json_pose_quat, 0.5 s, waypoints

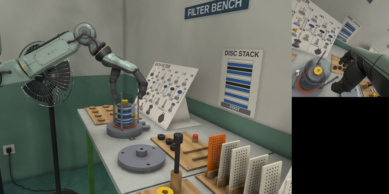R 485 149 168, 10 1 -100, 98 16 10, 72, tips 19 9 149, 27 100 150, 5 101 150, -16 101 145. Base. Camera 657 -651 353, -13 97 -23, 99 13 1
{"arm": {"position": [0.485, 0.149, 0.168], "rotation": [0.033, 0.648, 0.760, 0.036], "gripper": 0.072, "thumb": [0.019, 0.009, 0.149], "index": [0.027, 0.100, 0.150], "middle": [0.005, 0.101, 0.150], "ring": [-0.016, 0.101, 0.145]}, "base": [0.000, 0.000, 0.000]}

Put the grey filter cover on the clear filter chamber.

{"arm": {"position": [0.526, 0.074, 0.128], "rotation": [0.018, 0.598, 0.801, 0.018], "gripper": 0.049, "thumb": [0.019, 0.018, 0.149], "index": [0.027, 0.087, 0.150], "middle": [0.005, 0.089, 0.150], "ring": [-0.016, 0.089, 0.145]}}
